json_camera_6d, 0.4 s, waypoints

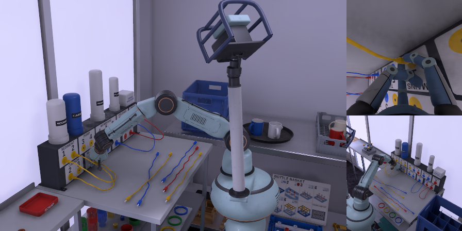R -415 247 1847, -34 53 78, -88 -47 -7, 19, tips 0 28 103, 12 -1 144, -11 -1 144. Base. Camera 889, 2 -94 -33
{"arm": {"position": [-0.415, 0.247, 1.847], "rotation": [-0.329, 0.710, -0.622, -0.881, -0.468, -0.067], "gripper": 0.019, "thumb": [0.000, 0.028, 0.103], "index": [0.012, -0.001, 0.144], "middle": [-0.011, -0.001, 0.144]}, "base": [0.000, 0.000, 0.000]}

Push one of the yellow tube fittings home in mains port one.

{"arm": {"position": [-0.421, 0.246, 1.851], "rotation": [-0.330, 0.710, -0.622, -0.881, -0.468, -0.068], "gripper": 0.004, "thumb": [0.000, 0.028, 0.102], "index": [-0.008, -0.002, 0.134], "middle": [0.008, -0.002, 0.134]}, "base": [0.000, 0.000, 0.000]}
